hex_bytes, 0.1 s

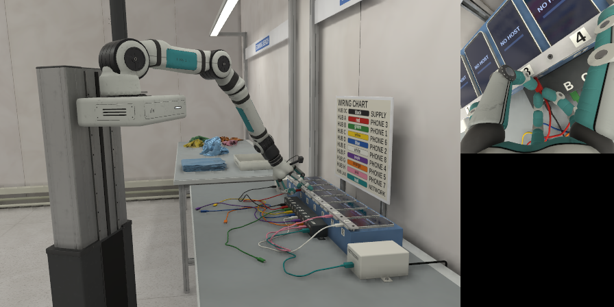R 274 427 1628, 56 83 7, -82 56 -11, 15, tips 0 -14 133, 112 -36 129, 9 15 133, -8 14 133, -113 -37 129. Base. Camera 1366, 0 16 99, 100 3 0

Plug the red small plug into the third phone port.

80D80D804800800800FFF8007DA8008008008008178087F77E4808803800800800800800800
